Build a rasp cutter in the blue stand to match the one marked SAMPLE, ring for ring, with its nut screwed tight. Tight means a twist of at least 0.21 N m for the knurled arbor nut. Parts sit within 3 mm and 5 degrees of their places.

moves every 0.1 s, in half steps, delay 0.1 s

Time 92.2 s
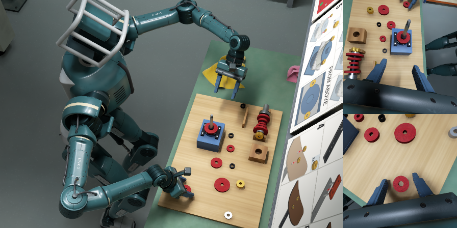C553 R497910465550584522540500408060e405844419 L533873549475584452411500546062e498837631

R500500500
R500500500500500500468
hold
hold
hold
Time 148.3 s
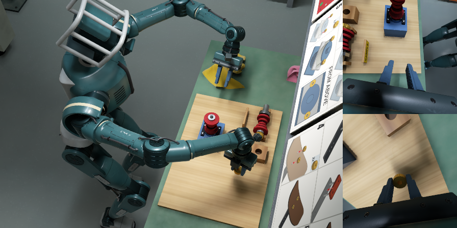C553 R543894477500600500587500450031e471831456 L531882570475584451411500546031e491842648

R473444558500406500500
R473444558502406500500
R473442558502406502500
R473444556502408502500e499472512
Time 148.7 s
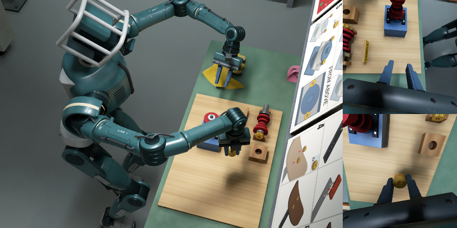C553 R537881489500600500599500517031e469825455 L531882570475584451411500546031e491842648

R475444558500408502500
R475444558500406500500
R473444556502406500500
R473442556502406502500
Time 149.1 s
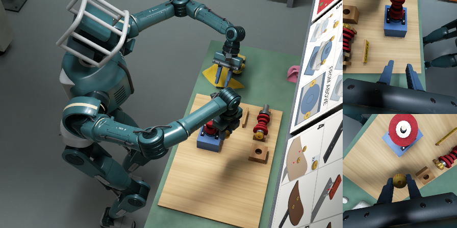C553 R530868503500600500558500581031e469819458 L531882570475584451411500546031e491842648

R474444560500408502500
R470456568500410500500e508478528
R466468572502414500500e508482528
R470486562500436500500
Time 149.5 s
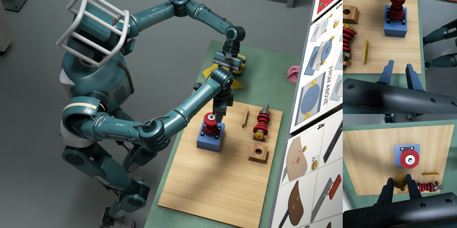C553 R524859515500600500503500600031e470816463 L531882570475584451411500546031e491842648

R477504547500460502500
R488508527500482502500
hold
hold
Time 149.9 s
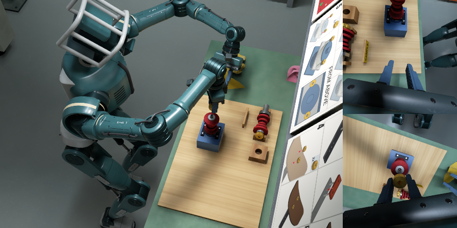C553 R520859523499600500477500597031e472815467 L531882570475584451411500546031e491842648

hold
R496514500
R494528500
R496540498
R498540498
